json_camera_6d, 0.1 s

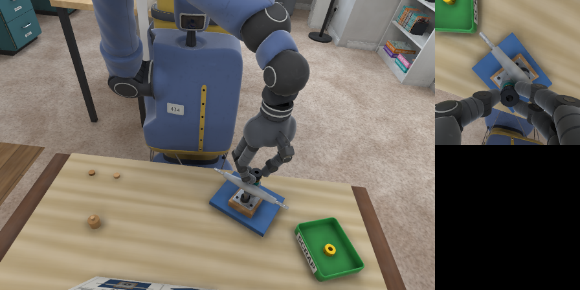R 98 63 655, -8 71 70, -97 10 -22, 18, tips 0 -21 176, 15 20 178, -15 20 178. Camera 625, 8 -72 -69
{"arm": {"position": [0.098, 0.063, 0.655], "rotation": [0.224, 0.696, -0.682, -0.971, 0.102, -0.215], "gripper": 0.018, "thumb": [0.000, -0.021, 0.176], "index": [0.015, 0.020, 0.178], "middle": [-0.015, 0.020, 0.178]}}

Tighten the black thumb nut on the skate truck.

{"arm": {"position": [0.098, 0.064, 0.654], "rotation": [-0.233, 0.669, -0.706, -0.969, -0.224, 0.107], "gripper": 0.003, "thumb": [0.000, -0.011, 0.172], "index": [0.015, 0.014, 0.175], "middle": [-0.015, 0.013, 0.176]}}
